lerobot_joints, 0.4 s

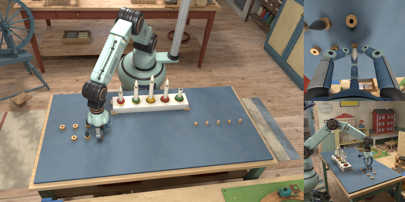R joints 29 33 81 6 57 -86, 487 -276 47, 0 0 -100, 58 81 0, 13, tips 0 -14 146, 13 7 146, -13 7 146. Torso joints 162. Base. Camera 1191 -202 913, -71 16 -69, 16 99 6
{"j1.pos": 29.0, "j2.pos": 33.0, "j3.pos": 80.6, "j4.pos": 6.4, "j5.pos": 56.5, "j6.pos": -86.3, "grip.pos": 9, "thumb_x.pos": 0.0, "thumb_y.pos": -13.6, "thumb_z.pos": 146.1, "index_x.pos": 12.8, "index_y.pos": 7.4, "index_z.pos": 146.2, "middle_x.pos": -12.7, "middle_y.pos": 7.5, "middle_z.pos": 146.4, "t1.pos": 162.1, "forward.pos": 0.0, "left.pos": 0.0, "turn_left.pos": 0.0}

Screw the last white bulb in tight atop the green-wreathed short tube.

{"j1.pos": 27.5, "j2.pos": 26.8, "j3.pos": 83.9, "j4.pos": 5.9, "j5.pos": 59.1, "j6.pos": -84.7, "grip.pos": 0, "thumb_x.pos": 0.0, "thumb_y.pos": -4.0, "thumb_z.pos": 141.4, "index_x.pos": 0.6, "index_y.pos": 0.7, "index_z.pos": 139.5, "middle_x.pos": -0.6, "middle_y.pos": -0.1, "middle_z.pos": 139.6, "t1.pos": 162.2, "forward.pos": 0.0, "left.pos": 0.0, "turn_left.pos": 0.0}
